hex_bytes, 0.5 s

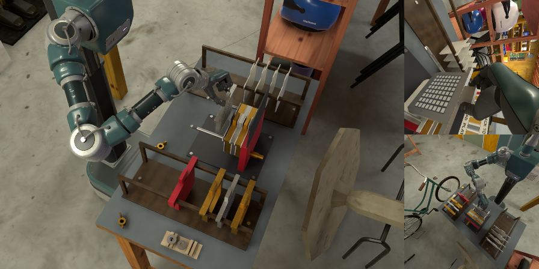R 80 972 825, 55 81 -20, 38 -2 93, 21, tips 16 22 124, 16 71 125, 6 45 63, -10 43 56, -22 41 51. Base. Camera 2048, 0 82 57, 100 0 0

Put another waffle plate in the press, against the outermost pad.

9767DAB467F47F1807EFD800800800800800800800800800800800800800800800800800800
